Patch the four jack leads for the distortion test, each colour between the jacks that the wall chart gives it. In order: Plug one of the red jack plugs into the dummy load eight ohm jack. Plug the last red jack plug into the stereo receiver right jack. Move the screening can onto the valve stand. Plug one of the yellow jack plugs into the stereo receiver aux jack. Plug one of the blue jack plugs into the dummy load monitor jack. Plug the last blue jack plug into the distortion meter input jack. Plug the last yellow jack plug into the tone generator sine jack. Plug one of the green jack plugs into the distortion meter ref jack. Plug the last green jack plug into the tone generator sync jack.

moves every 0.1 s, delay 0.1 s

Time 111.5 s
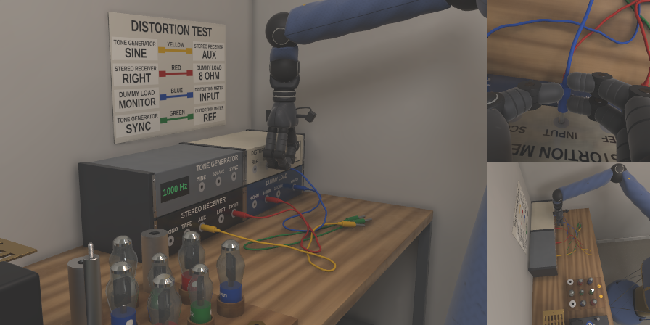C511 R527570581500600500452500412003t500482659i515507660m485508661e619455529

R495497501
R495497502
R495498501
R496498501
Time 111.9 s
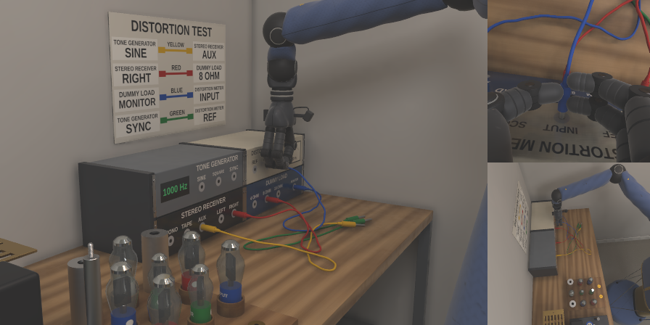C511 R525570582500600500452500412003t500482659i515507660m485508661e617455529

hold
R497498500
hold
hold
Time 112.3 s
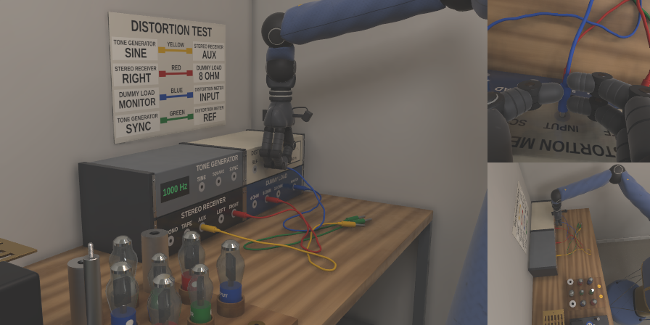C511 R525570583500600500452500412003t500482659i515507660m485508661e616456529

Rt500513493i500491495m500489494
Rt500505497i500497498m500496498
R498497499t500499500i500501500m500501500
R499498499t500498500i500502500m500502500
Rt500496500i500503500m500504500
Rt500495500i500504500m500505500
